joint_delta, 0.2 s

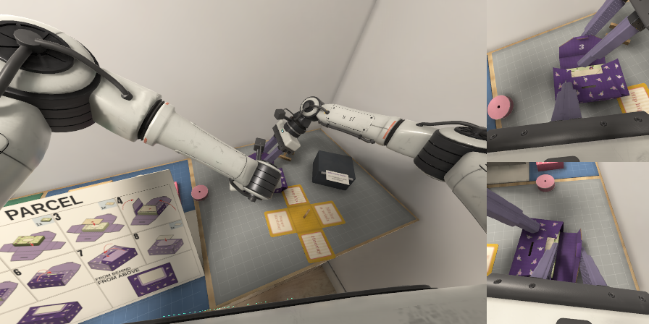R joints 76 35 -88 67 -64 66 -65, 558 -114 897, -4 58 -81, 100 -3 -7, 45. L joints 106 -9 -125 100 -118 64 120, 473 -66 902, 58 -2 -82, -3 -100 0, 0. Torso joints 399. Base. Camera 148 -8 1366, 66 -7 -75, -11 -99 0

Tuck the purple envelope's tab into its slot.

R496531513540514494508499 L495499497494502495496500
